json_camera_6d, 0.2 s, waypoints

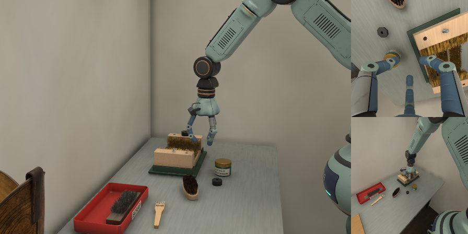R 102 76 1396, -2 97 24, -43 -22 87, 51, tips 0 -33 147, 29 16 147, -29 17 146. Base. Camera 529, 1 -97 -24
{"arm": {"position": [0.102, 0.076, 1.396], "rotation": [-0.903, 0.088, -0.421, -0.429, -0.224, 0.875], "gripper": 0.051, "thumb": [0.000, -0.033, 0.147], "index": [0.029, 0.016, 0.147], "middle": [-0.029, 0.017, 0.146]}, "base": [0.000, 0.000, 0.000]}

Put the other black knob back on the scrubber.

{"arm": {"position": [0.114, 0.099, 1.355], "rotation": [-0.643, 0.165, -0.748, -0.765, -0.161, 0.623], "gripper": 0.051, "thumb": [0.000, -0.033, 0.146], "index": [0.029, 0.016, 0.147], "middle": [-0.029, 0.017, 0.146]}, "base": [0.000, 0.000, 0.000]}
